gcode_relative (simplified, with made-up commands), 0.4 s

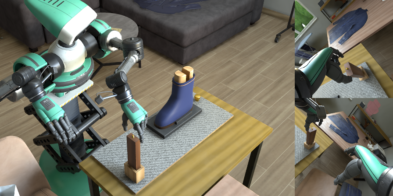R 443 -390 378, 0 0 -100, 100 0 0, 96, tips 15 -12 123, 21 106 124, 4 106 125, -13 107 122, -28 104 102. L 598 -173 275, -1 -1 -100, -99 14 0, 51, tips 15 -1 124, 15 -92 125, 6 -43 74, -10 -41 66, -22 -40 59. Camera 1219 -923 1239, -46 63 -63, 80 59 0

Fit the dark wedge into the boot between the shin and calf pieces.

T2 G91 G1 X-6.3 Y4.1 Z-25.7 A0.3 B-0.4 C-0.8 S39.2
T2 M100 (thumb) -0.2 -5.6 0.0
T2 M100 (index) 0.0 6.6 0.0
